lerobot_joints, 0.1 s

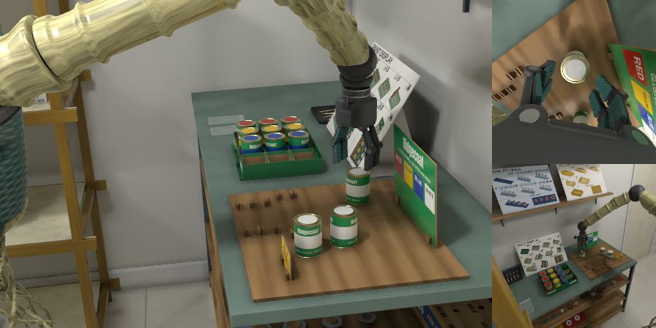R joints 119 36 31 85 -58 -55 13, 840 -362 975, 0 0 -100, 22 -97 0, 71. Torso joints 733. Base. Camera -254 -1405 1574, 55 74 -37, 79 -61 -5
{"j1.pos": 119.1, "j2.pos": 36.4, "j3.pos": 31.0, "j4.pos": 85.3, "j5.pos": -57.9, "j6.pos": -55.3, "j7.pos": 13.4, "grip.pos": 64, "t1.pos": 732.9, "forward.pos": 0.0, "left.pos": 0.0, "turn_left.pos": 0.0}

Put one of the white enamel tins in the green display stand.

{"j1.pos": 118.2, "j2.pos": 36.1, "j3.pos": 30.8, "j4.pos": 85.1, "j5.pos": -58.0, "j6.pos": -54.5, "j7.pos": 13.5, "grip.pos": 64, "t1.pos": 732.7, "forward.pos": 0.2, "left.pos": 0.0, "turn_left.pos": 0.0}
